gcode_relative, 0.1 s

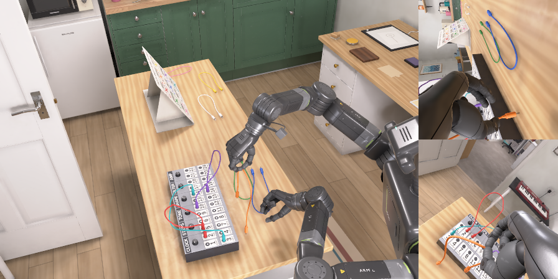R 581 -94 306, 0 1 -100, 83 55 0, 0, tips 18 40 107, 19 52 109, 6 45 63, -10 43 56, -22 42 51. L 494 -88 94, 70 24 -67, -31 95 0, 24, tips 15 -27 124, 24 -66 125, 6 -66 125, -10 -41 66, -22 -39 60. Base. Camera 535 861 1213, 11 -77 -63, -99 -9 -6

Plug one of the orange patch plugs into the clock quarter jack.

T1 G91 G1 X0.2 Y0.3 Z0.4
T2 G91 G1 X0.0 Y0.0 Z0.0 A0.0 B0.0 C0.0 S24.1
